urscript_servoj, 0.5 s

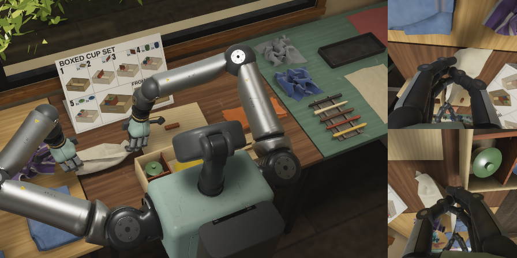R joints 119 7 -116 100 -50 25 6, 485 70 130, -2 21 -98, -100 -2 2, 0, tips 0 -7 145, 23 -3 145, 0 8 149, -23 -4 145. L joints 125 58 -124 112 -70 23 -36, 488 286 132, -1 -22 -98, 100 1 -1, 0, tips 0 2 144, 23 -1 145, 0 -11 149, -23 -1 145. Torso joints 614. Base. Camera -525 382 1554, 55 -30 -78, -42 -91 5
servoj([2.0840, 0.1293, -2.0254, 1.7397, -0.8725, 0.4441, 0.1069]) # right
rq_move(255) # right
set_thumb([0.000, -0.007, 0.145]) # right
set_index([0.023, -0.003, 0.145]) # right
set_middle([0.000, 0.008, 0.149]) # right
set_ring([-0.023, -0.004, 0.145]) # right
servoj([2.1857, 1.0066, -2.1700, 1.9466, -1.2180, 0.4082, -0.6343]) # left
rq_move(255) # left
set_thumb([0.000, 0.002, 0.144]) # left
set_index([0.023, -0.001, 0.145]) # left
set_middle([0.000, -0.011, 0.149]) # left
set_ring([-0.023, -0.001, 0.145]) # left
set_torso([0.614])
set_base([0.000, 0.000, 0.0000])

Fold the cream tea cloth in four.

servoj([2.1099, 0.1786, -1.9927, 1.7420, -0.8710, 0.4835, 0.0924]) # right
set_thumb([0.000, 0.002, 0.142]) # right
set_middle([0.000, -0.003, 0.145]) # right
set_ring([-0.023, -0.003, 0.145]) # right
servoj([2.2224, 1.0192, -2.1397, 1.9133, -1.2544, 0.4827, -0.6636]) # left
set_thumb([0.000, -0.003, 0.141]) # left
set_index([0.023, -0.002, 0.145]) # left
set_middle([0.000, -0.002, 0.145]) # left
set_base([0.000, 0.000, -0.0001])
